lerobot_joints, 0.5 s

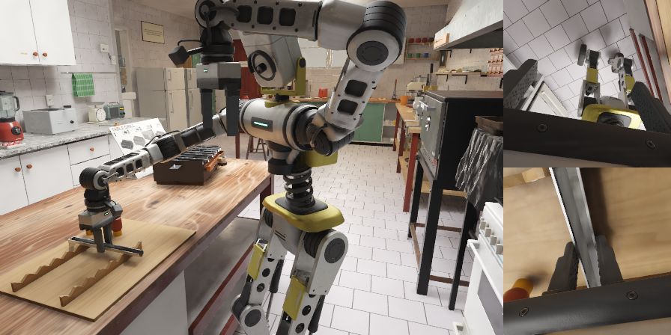R joints 66 21 -72 58 -113 86 84, 557 -161 38, -1 0 -100, 76 65 -1, 22. L joints -22 135 55 106 136 -97 49, 341 216 427, 0 0 -100, 0 -100 0, 110. Torso joints 443. Base. Camera 615 837 527, -47 -84 -27, -87 49 -1
{"right_j1.pos": 66.2, "right_j2.pos": 20.6, "right_j3.pos": -72.4, "right_j4.pos": 58.1, "right_j5.pos": -113.2, "right_j6.pos": 85.9, "right_j7.pos": 84.4, "right_grip.pos": 20, "left_j1.pos": -22.5, "left_j2.pos": 134.6, "left_j3.pos": 54.9, "left_j4.pos": 106.5, "left_j5.pos": 135.8, "left_j6.pos": -96.9, "left_j7.pos": 49.4, "left_grip.pos": 100, "t1.pos": 443.4, "forward.pos": 0.0, "left.pos": 0.0, "turn_left.pos": 0.0}

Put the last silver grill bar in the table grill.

{"right_j1.pos": 69.4, "right_j2.pos": 33.6, "right_j3.pos": -69.1, "right_j4.pos": 77.8, "right_j5.pos": -108.9, "right_j6.pos": 95.1, "right_j7.pos": 88.8, "right_grip.pos": 0, "left_j1.pos": -22.5, "left_j2.pos": 134.6, "left_j3.pos": 54.9, "left_j4.pos": 106.5, "left_j5.pos": 135.8, "left_j6.pos": -96.9, "left_j7.pos": 49.4, "left_grip.pos": 100, "t1.pos": 443.3, "forward.pos": 0.0, "left.pos": 0.0, "turn_left.pos": 0.0}
